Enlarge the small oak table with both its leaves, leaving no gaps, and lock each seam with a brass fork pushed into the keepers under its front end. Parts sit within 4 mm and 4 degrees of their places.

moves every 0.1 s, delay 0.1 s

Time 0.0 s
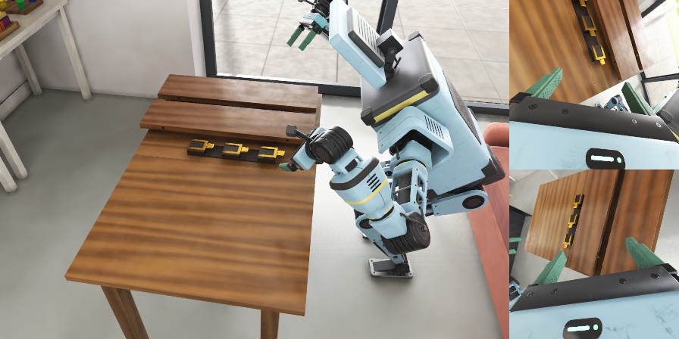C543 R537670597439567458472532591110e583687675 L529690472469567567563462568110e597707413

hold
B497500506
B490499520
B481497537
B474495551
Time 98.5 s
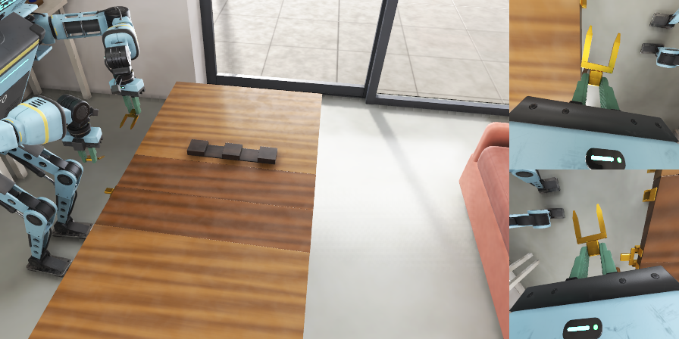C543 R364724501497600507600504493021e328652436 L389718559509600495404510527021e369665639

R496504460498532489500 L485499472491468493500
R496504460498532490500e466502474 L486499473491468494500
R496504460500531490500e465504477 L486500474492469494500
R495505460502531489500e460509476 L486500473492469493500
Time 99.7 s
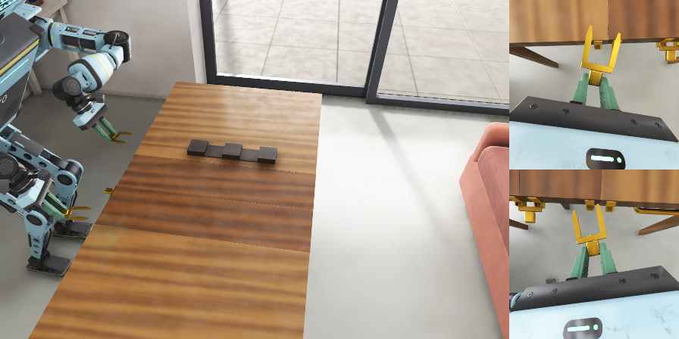C543 R358730447550586496504493400021e270664408 L373727534551586490466510407021e371678613

R497501479505515493500 L497512501491486497500e498508497
R499501490503508497500 L499505501496493498500e500499497
R500500496501504499500 L500502501e501494497
R500500498 Le501492498
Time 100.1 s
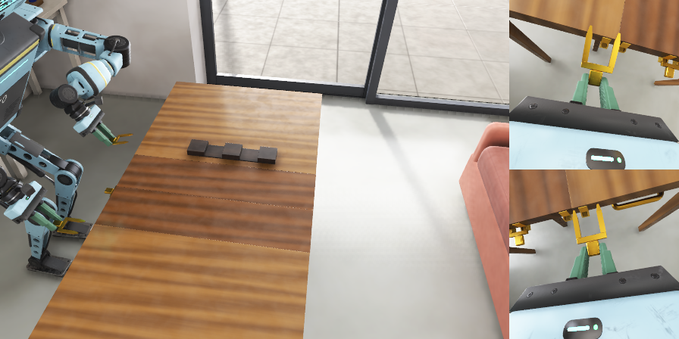C543 R357731439556582491484500401021e261666409 L372732534557582491483500401021e370683612

hold
hold
hold
hold
R500502504 L499502497500500502500
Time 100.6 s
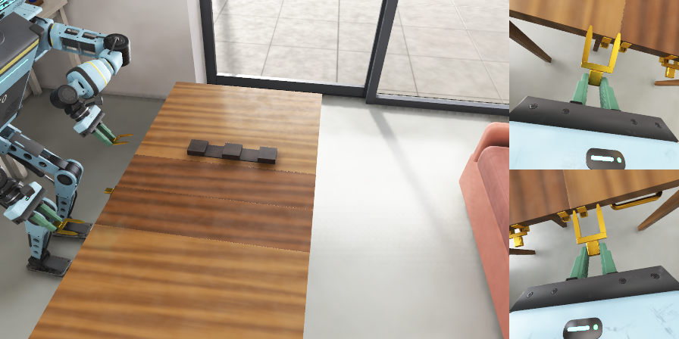C543 R357731439556582491483500401021e261666409 L372732535556582491483500401021e370681612

R501505507500500499500 L498506493501500505500
R502509513 L497511487502500511500
R504513517 L496514482502500515500
R504516516 L496516484501500513500
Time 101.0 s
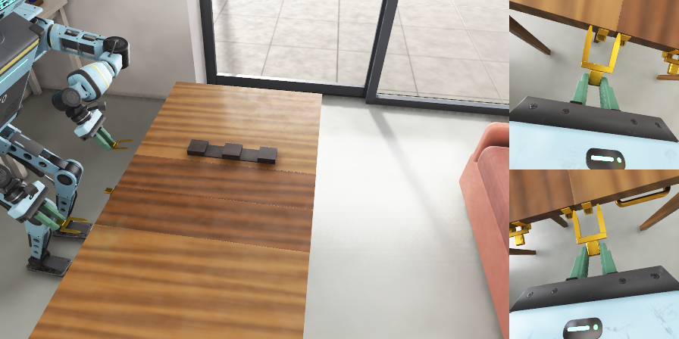C543 R358734443557582491483500401021e264666408 L371735530546589493483501401021e370683609

R504516512 L498516488501501510500
R504514506 L502515493
R505512501 L505512496500500502500
R507507499 L507508499
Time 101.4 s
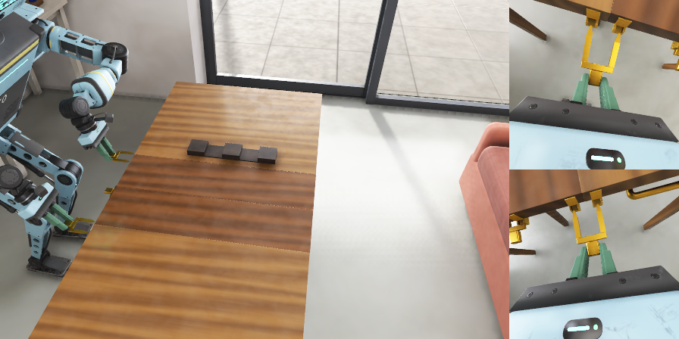C543 R360741447557582491483500401021e272667409 L371743526534594494483500402021e368687605

R509502499 L508503499
R509500498 L509500499500500499500
R509500498e510496501 L509499499
R510500498e511496501 L510499498e502495499
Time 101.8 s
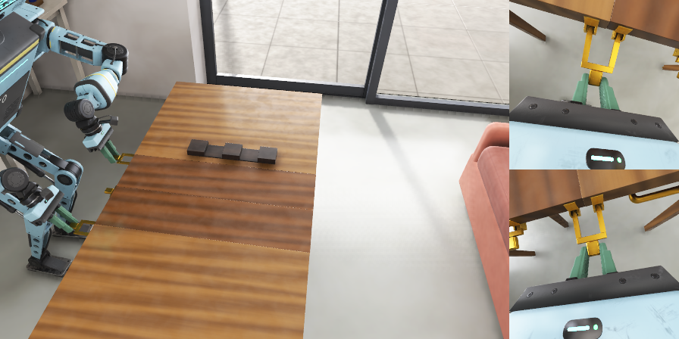C543 R364742447557582491483500401021e276667409 L374744525534594494483500402021e368687605

R511499499 L512500498
R512499498 L512500498
R513499498 L513499498
R514499497 L514499498
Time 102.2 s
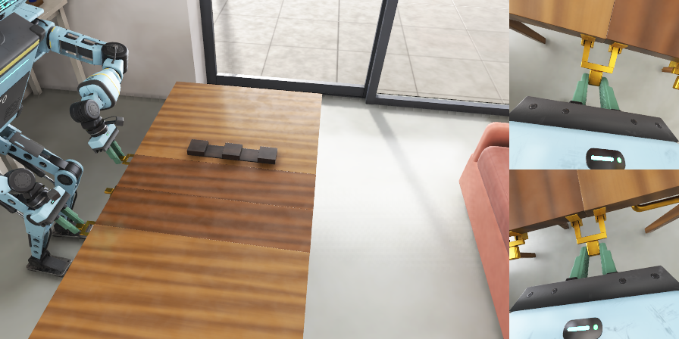C543 R369742446557582491483500401021e280666409 L379744524534594494483500402021e368686605

R513500498 L514499498
R510500498 L511499498
R506499499 L506499499
hold
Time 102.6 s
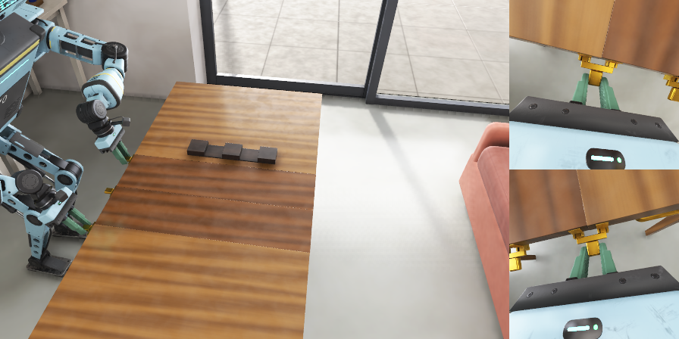C543 R374742445556582491483500401021e285666410 L384744523534594495483501401021e368685604

R502499500
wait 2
R502500500500500500540 L502500500500500499540
R502500500500500499540 L502500500500500499540
R502500500500500499539 L501500500500500500536
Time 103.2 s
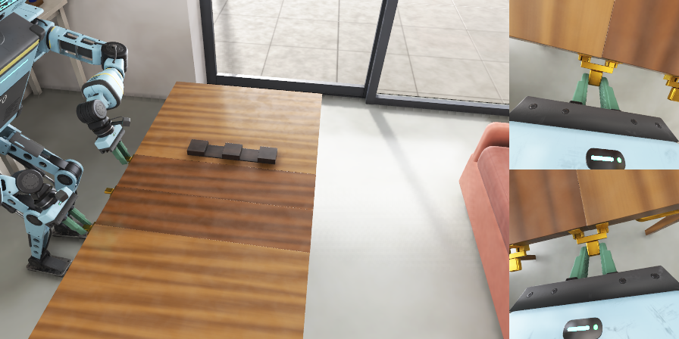C543 R374742445556582490483500401024e285666410 L385744523534594495483501401027e368685604

hold
L500500500
hold
R499500500 L499500500
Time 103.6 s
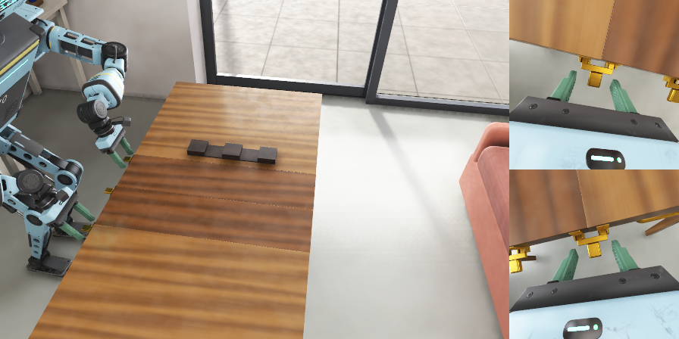C543 R375742445557582490483500401063e285666410 L385744523534594495483501401063e368685604

R497498500 L497498500
R492494501 L493494501499500498500
R486488502 L487487503499500496500
R479479503 L480479504499500494500
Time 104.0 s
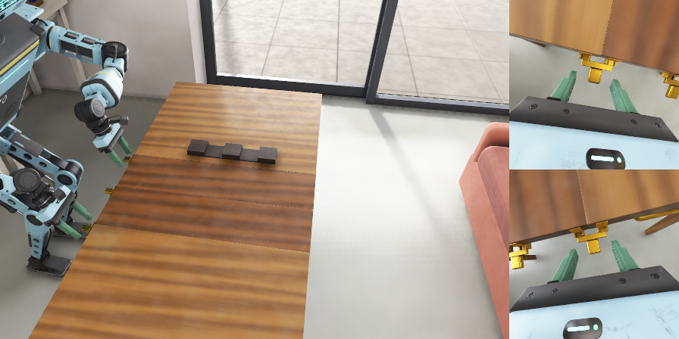C543 R372740445557582490483500401063e284666410 L383742524536593494483500401063e369685605

R474470503 L475470505499500490500
R473467503499499500500 L475466505499499488500
R475468503 L476467505498499488500
R481475503 L482474504498500490500e502483494
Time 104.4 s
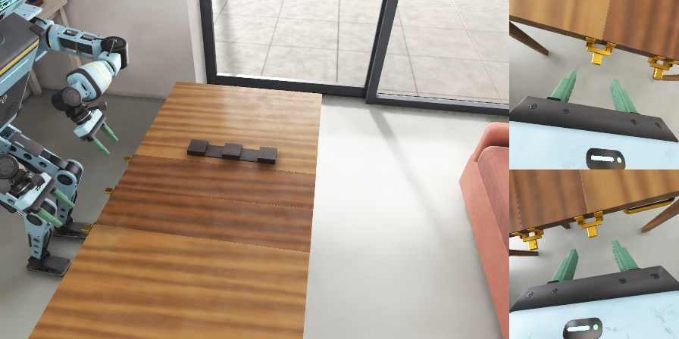C543 R361727447557582490484500401063e270665408 L372729526550586492484500401063e370680605

R489486502 L490485502500500495500e501484493
R496494500 L496494501500500498500e501487497
R499498500 L499498500e501489498
Le501491499
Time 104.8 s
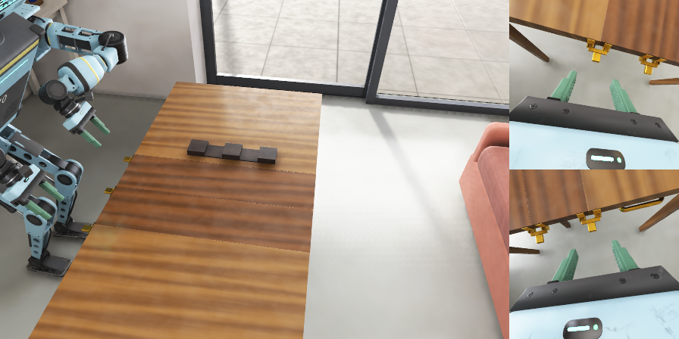C543 R356721447557582490484500401063e263665408 L368723527557582490483500401063e370674603

hold
R500500500
hold
hold
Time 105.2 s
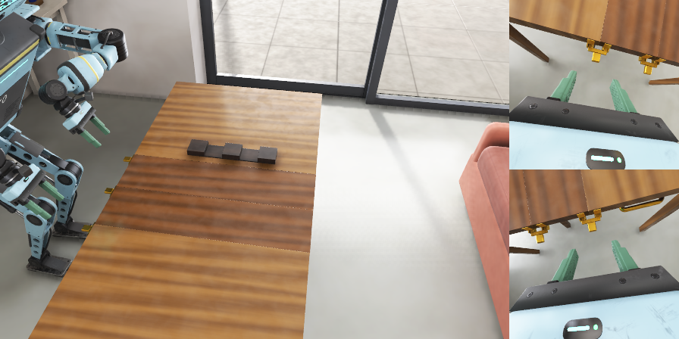C543 R356721448557582490484500401063e263665408 L368723527557582490483500401063e371672603

hold
hold
hold
hold
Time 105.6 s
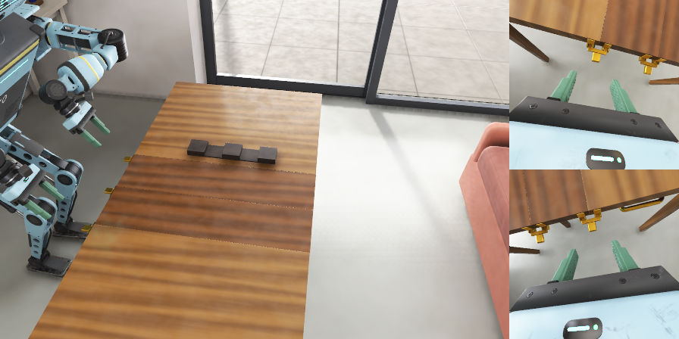C543 R356721448557582490484500401063e263665408 L368723527557582490483500401063e371672603

hold
hold
hold
hold
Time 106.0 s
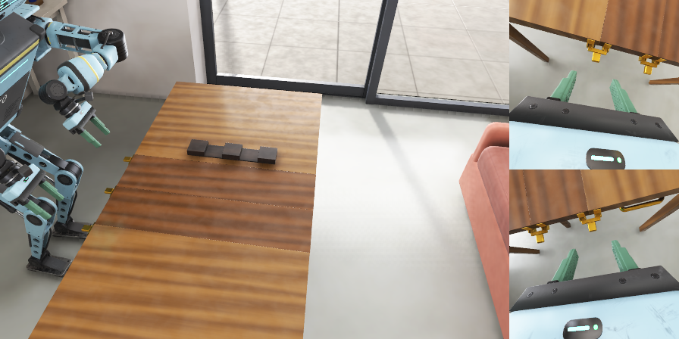C543 R356721448557582490484500401063e263665408 L368723527557582490483500401063e371672603

done
